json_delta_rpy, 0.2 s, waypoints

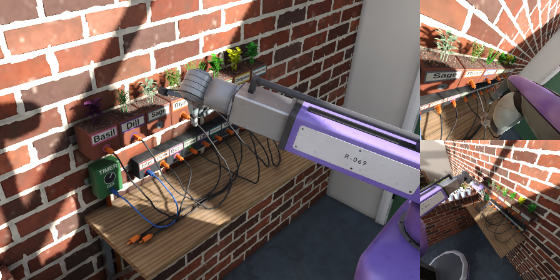R 704 84 313, 23 -10 -97, 45 -87 20, 6, tips 15 30 122, 15 66 123, 6 36 87, -9 31 78, -18 32 70. Base. Camera -27 817 878, 58 -62 -53, -73 -68 0

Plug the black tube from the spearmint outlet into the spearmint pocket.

{"arm": {"position": {"x": -9.2, "y": 62.7, "z": -24.9}, "rotation": {"roll": -8.1, "pitch": 8.4, "yaw": 7.9}, "thumb": {"thumb_x": -0.4, "thumb_y": 0.1, "thumb_z": 0.0}, "index": {"index_x": 0.0, "index_y": -0.1, "index_z": 0.1}, "middle": {"middle_x": 0.0, "middle_y": 0.0, "middle_z": 0.1}, "ring": {"ring_x": 0.0, "ring_y": -0.2, "ring_z": -0.6}, "little": {"little_x": 0.8, "little_y": -0.5, "little_z": 0.3}}, "base": {"forward": 0.1, "left": 0.1, "turn_left": 0.0}}
